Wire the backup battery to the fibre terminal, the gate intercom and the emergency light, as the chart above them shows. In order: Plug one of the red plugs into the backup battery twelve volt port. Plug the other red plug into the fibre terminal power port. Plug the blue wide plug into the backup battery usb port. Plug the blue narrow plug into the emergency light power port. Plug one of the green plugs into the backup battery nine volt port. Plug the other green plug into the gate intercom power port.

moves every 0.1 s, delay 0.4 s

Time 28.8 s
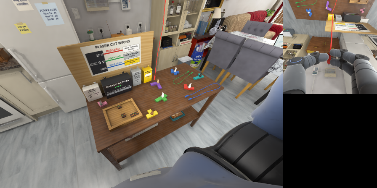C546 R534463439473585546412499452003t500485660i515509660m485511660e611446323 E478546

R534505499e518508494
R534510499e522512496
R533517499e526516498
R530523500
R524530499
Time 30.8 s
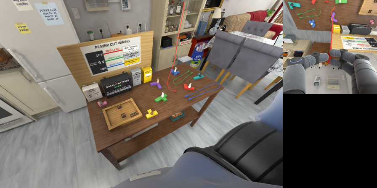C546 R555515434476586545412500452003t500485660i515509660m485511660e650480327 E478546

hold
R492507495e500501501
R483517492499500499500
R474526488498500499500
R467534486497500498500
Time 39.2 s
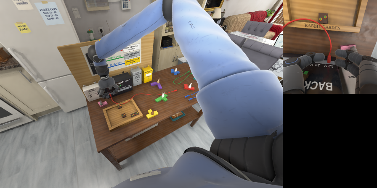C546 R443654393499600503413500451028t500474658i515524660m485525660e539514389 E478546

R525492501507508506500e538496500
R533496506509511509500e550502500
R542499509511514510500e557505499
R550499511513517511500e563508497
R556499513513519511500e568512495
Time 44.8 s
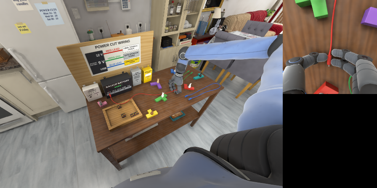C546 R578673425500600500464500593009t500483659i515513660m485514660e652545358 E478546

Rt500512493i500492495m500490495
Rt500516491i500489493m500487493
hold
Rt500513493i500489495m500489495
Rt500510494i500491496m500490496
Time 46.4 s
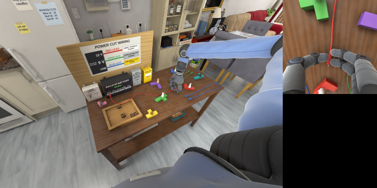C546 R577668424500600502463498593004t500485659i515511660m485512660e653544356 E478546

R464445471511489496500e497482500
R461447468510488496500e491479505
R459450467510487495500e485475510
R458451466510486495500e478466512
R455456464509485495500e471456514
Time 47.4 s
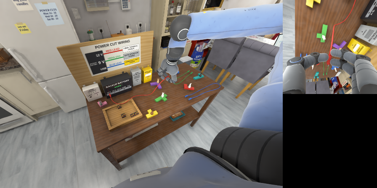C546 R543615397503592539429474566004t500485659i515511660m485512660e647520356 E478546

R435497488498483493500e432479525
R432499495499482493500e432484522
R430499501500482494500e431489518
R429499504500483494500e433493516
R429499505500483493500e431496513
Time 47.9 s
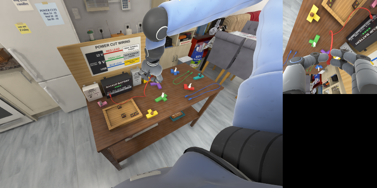C546 R514606383500590543410481540004t500485659i515511660m485512660e615496369 E478546

R429502506499483491500e430499510
R430508506497483490500e428504508
R431515506496483488500e426510507
R433523506495483487500e424516505
R436531506493484487500e423523502
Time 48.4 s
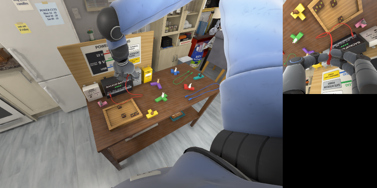C546 R477606385500590543401495510004t500485659i515511660m485512660e575488378 E478546

R441538505492486487500e424529500
R446545505492487487500e425534497
R451551504492489488500
R457555503492490489500e432542491
R466557503493492490500e435532483
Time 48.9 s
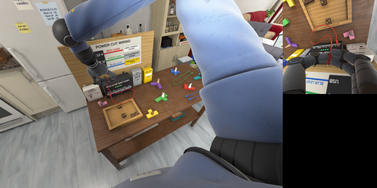C546 R443618388511594534404518480004t500485659i515511660m485512660e534493380 E478546

R474554502494494492500e443530482
R484545501496496495500e457522484
R493536500498498497500e472517489
R498523500e486512495
R501514499e496512501
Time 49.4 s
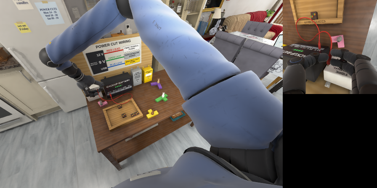C546 R421647390527594522415534459004t500485659i515511660m485512660e496511374 E478546

R501506500
hold
Rt500504498i500496499m500495498
hold
Rt500505497i500496498
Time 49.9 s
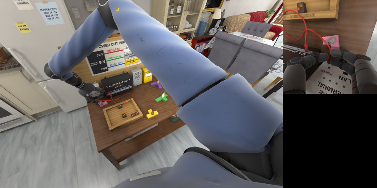C546 R419661391530593520418536456004t500485658i515510659m485512660e482519369 E478546

Rt500506497i500495498m500494497
hold
Rt500507496i500495497m500493496
hold
Rt500508495i500494497m500492496
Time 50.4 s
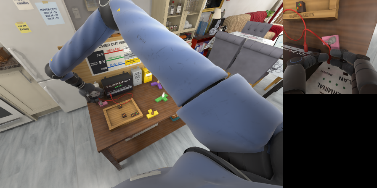C546 R418662391530593520418536456003t500485659i515510660m485512660e483519370 E478546

hold
R500499499500499500500t500509495i500493497
R499499500502497501500
R498499501504496502500t500510494i500493496m500491495
R498499500504496502500
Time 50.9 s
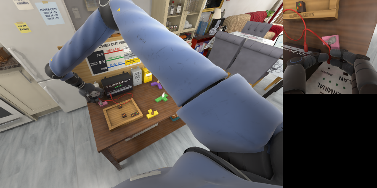C546 R418662391530593520418536456003t500485659i515509660m485512660e483519370 E478546

R499499500504496502500t500511493i500492495m500490495
hold
R500498499501499501500t500512493i500491495m500489494
hold
Rt500513492m500488494
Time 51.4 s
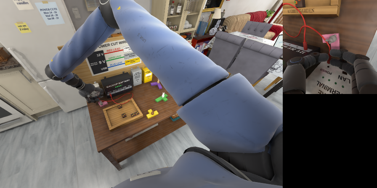C546 R418662392526593526419536453003t500485659i515509660m485511660e483518370 E478546

R499499499
Rt500514491i500490494m500487493
hold
Rt500515490i500489493m500486492
hold
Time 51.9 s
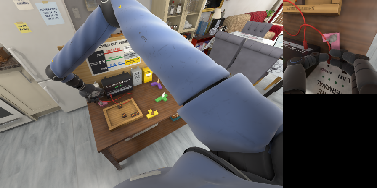C546 R418661392525593528420536452002t500485659i515508660m485512661e484517370 E478546

hold
R499498501498502498500t500516490i500488493
R498497502496503497500
R497499503
R498501504
R498500504500500500500
R498498505
R497498505
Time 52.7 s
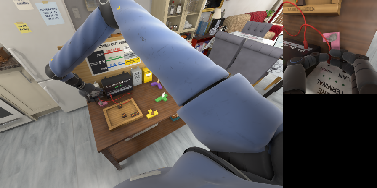C546 R417661393527593525419536453002t500485659i515508660m485512661e483518370 E478546

R496498506
R495498507
R495498508
R497498506
hold
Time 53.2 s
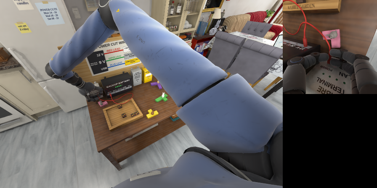C546 R416662395528593523419536453002t500486659i515508660m485511661e482520370 E478546

hold
R498497503
R499497502
R499498500
R500497499
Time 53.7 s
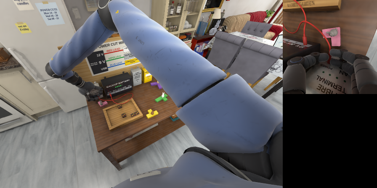C546 R415662396528593523419536453002t500486659i515508660m485511661e481520370 E478546

R500497498
hold
hold
R499498500t500514491i500490494m500487493e496501498
R499498501t500505495i500500497m500497496
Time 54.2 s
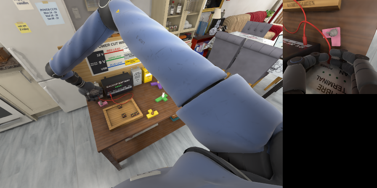C546 R416662396528593524419536453002t500486659i515508660m485511661e482520370 E478546

Rt500493500i500511500m500509499
R499498500t500489499i500513499m500513499
R499498498t500487501i500515501m500513500
R500498497t500493500i500508500m500511500
Rt500498500i500504501m500508500
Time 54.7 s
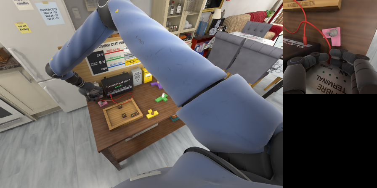C546 R416662396528593524419536453003t500486659i515510660m485512661e481520369 E478546

Rm500501500
Rm500498500
hold
hold
Rm500499501
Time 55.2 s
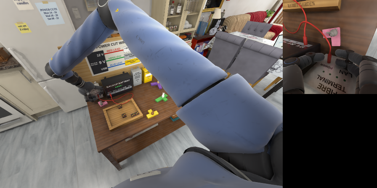C546 R416661396528593524419536453030t500474658i515524660m485528660e482519369 E478546

R500496498
R501490496
R504480492
R507470485
R511458478500499501500e517468498
R517447472500498503500e528457498
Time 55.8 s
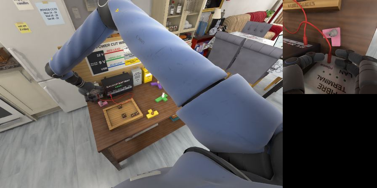C546 R416661395528593524419536453028t500474659i515524660m485525660e482519369 E478546

R523441468500497505500e543452502
R528441466500494509500e557453505
R531448468501491512500e568458508
R534457470502489514500e576466509
R534465473503487516500e581475510
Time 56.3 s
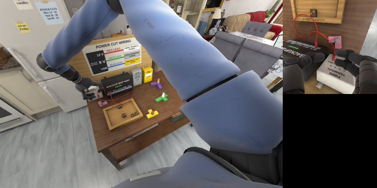C546 R421643387525594525419534452028t500474659i515524660m485525660e491503368 E478546

R533475477504485517500e583486511
R531483480505483517500e579490507
R527492484505485515500e568498506
R520497489505487512500e557508508
R512500494503491508500
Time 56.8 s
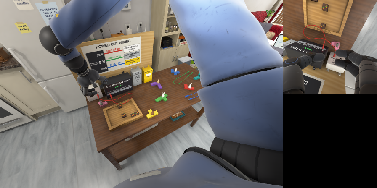C546 R437618371498595532423519439028t500474659i515524660m485524660e527481372 E478546

R506499498502495504500
R502499500501497502500
hold
R500499498500500500500
hold
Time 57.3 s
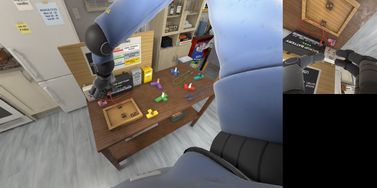C546 R448613365467587536437508423028t500474659i515524660m485524660e557480375 E478546

hold
hold
B501496498
B502489494
B504481489
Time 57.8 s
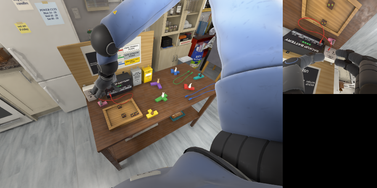C546 R449613365465587536439508421028t500474659i515524660m485524660e561481375 E478546

B505472485
B506465481
R501499499 B507459478
B508453475
B509449472
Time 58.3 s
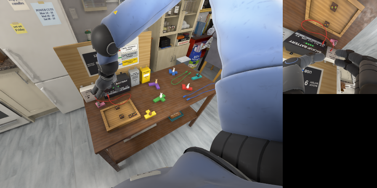C546 R450613366465587536439508421028t500474659i515524660m485524660e562481376 E478546

B509446470
B509444470
B509444470
B509445470
B509448471
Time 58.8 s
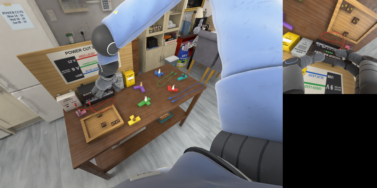C546 R449613365465587536439507421028t500474659i515524660m485524660e562481375 E478546

B508452474
B507456476
B506462480
B505470484
B504478487
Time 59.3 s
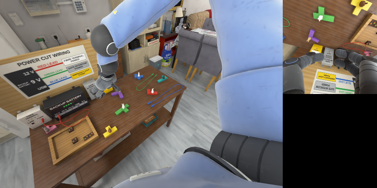C546 R449613365465587536439507421028t500474659i515524660m485524660e560481375 E478546

B503486492
B501494497
hold
hold
hold
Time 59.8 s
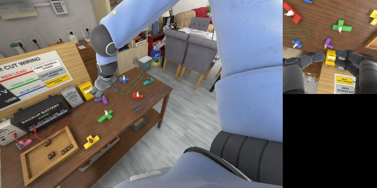C546 R448613365465587535439507421028t500474659i515524660m485524660e559481375 E478546

hold
E502500
E518502
E546505
E574508
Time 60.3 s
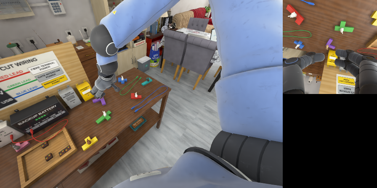C546 R449613365465587536439508421028t500474659i515524660m485524660e561481375 E478546

E586509
E576508
hold
hold
hold
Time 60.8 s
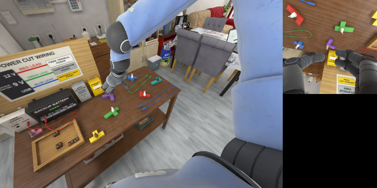C547 R469613372471587540428507431028t500474659i515524660m485524660e581481366 E486547

hold
hold
hold
hold
hold
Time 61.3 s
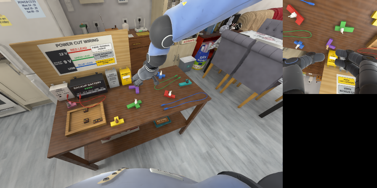C549 R507613377482587547412507453028t500474659i515524660m485524660e614481341 E501548

hold
R500499498501499500500
R502499498502497501500
R508499496503492502500
R515499495503487501500e549521486
R522499493504482500500e558519476
R525499491504478499500e565522468
R529499490502473495500e566525464
R533499490499470490500e556522465
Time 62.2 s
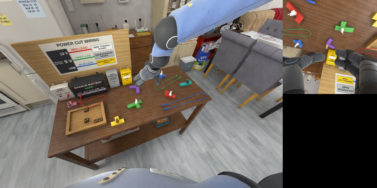C549 R509613376479585548415508448028t500474659i515524660m485524660e620483339 E502548

R537502490496467485500e540511470
R539507489492465480500e517498482
R539515489489465477500e497496500
R537525489486466476500e480497518
R532532491485471478500e475510532
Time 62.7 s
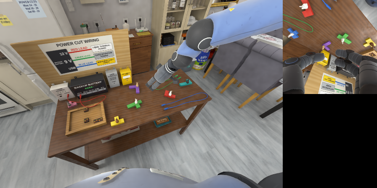C549 R523613372466586539445516418028t500474659i515524660m485524660e649492324 E502548

R524536493485478482500e472517537
R519540494486483486500e467515537
R515544495487486489500e467515535
R512546496489488491500
R507542497492492494500e483535529
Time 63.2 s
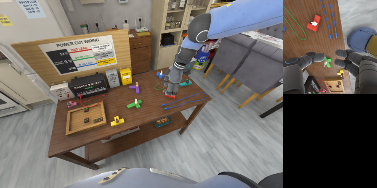C549 R544624366487599505509506401028t500474659i515524660m485524660e648493326 E502548

R503534499495496497500e495540521
R501524498e500529512
R500514498e499515506
R498505498e499507503
R498501499
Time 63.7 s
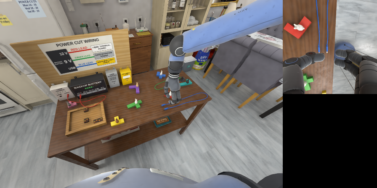C549 R553647363506598482532481407028t500474659i515524660m485524660e634505343 E502548

hold
hold
hold
hold
hold
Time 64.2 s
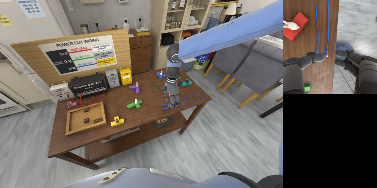C549 R553655363507598480533479408028t500474659i515524660m485524660e633513347 E502548

R500498499
hold
R500499499
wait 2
R500502490497500498500
R501506480493499497500
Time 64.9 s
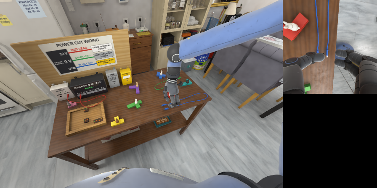C549 R553655363507598481533480408028t500474659i515524660m485524660e634513347 E502548

R501509473491499496500
R501511471490499496500
R501514473490499496500
R501516478492499497500e488514511
R500515486495500498500
R500512495
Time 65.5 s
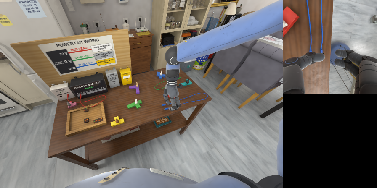C549 R554657356510596473533471410028t500474659i515524660m485524660e631515349 E502548

R500507498
R499503499
hold
hold
Rt500496502
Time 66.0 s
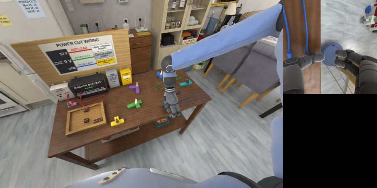C549 R555665347515591462532459414027t500475658i515524660m485524660e626521354 E502548

R498500503
R497501506t500495502
R496501508
R495502508t500498501
R495500508t500501500
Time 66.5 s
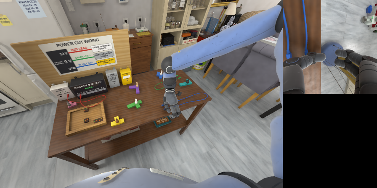C549 R555666347514592463532460414025t500477658i515524660m485524660e627522354 E502548

R496502507
R497503507
R497503508t500498501
R496502509t500496502
R495501511t500495502
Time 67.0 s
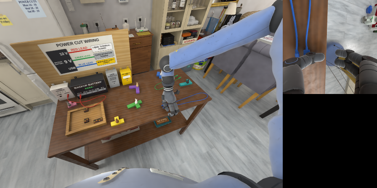C549 R553667351514591462532460414027t500475659i515524660m485524660e624523355 E502548

R494502513501500500500t500494502
R493502514503500501500t500493503e496500502
R494503513505500502500t500494502e500500500
R495502512507500503500t500497501
R496501508506500502500e509506497
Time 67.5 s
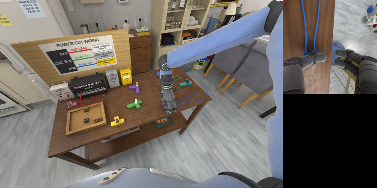C549 R551667357514592463532461414024t500478657i515524660m485524660e622523357 E502548

R497500505504500501500e509510498
Rt500501500e506508499
hold
hold
R499498499t500501500
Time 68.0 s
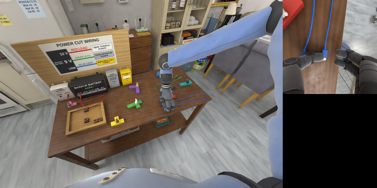C549 R549669363511595472534470411030t500473659i515524660m485524660e623523356 E502548

R500498500
R502498503502502501500
R504499505504505502500
R505500505506505502500
R504501503507504502500
R501503501509502502500
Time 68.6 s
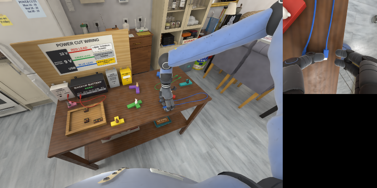C549 R549669364510596473534471410028t500474659i515524660m485524660e624525356 E502548

R499504499510500503500
R499505498510500503500
R499505498509500503500e519515491
R500505498508500502500e521520491
R500503498507500502500e519519491
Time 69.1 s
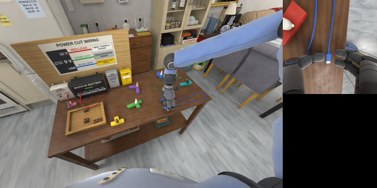C549 R551670366505598483528482406028t500474659i515524660m485524660e632526351 E502548

R500502499505500501500
hold
hold
Rt500501500i500498500m500498500
Rt500505500i500495500m500495500
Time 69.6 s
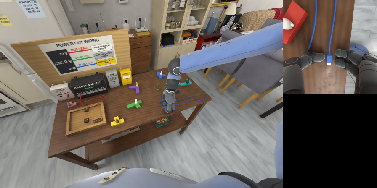C549 R551672366500600499529498404028t500474658i515524660m485524660e641532347 E502548

hold
Ri500495500m500495500
Rt500503500i500495500m500496500
Ri500495500m500496500
Rt500503500i500495500m500496500
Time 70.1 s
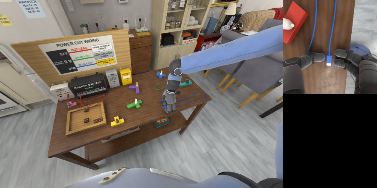C549 R551673366500600500529500404027t500475659i515523660m485524660e642533347 E502548

Rt500503501i500496501m500496501
Rt500500501i500496501m500496501
Rt500498500i500495500m500501500
Ri500495500
Rt500501500i500499500m500499500
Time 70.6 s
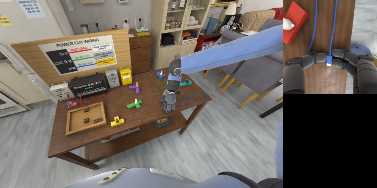C549 R551673366500600501529500404013t500481658i515515660m485516659e642533347 E502548

R499500499t500508497i500496498m500494498
Rt500513494i500492495m500489496
Rt500516491i500489493m500487493
Rt500515492m500487494
hold
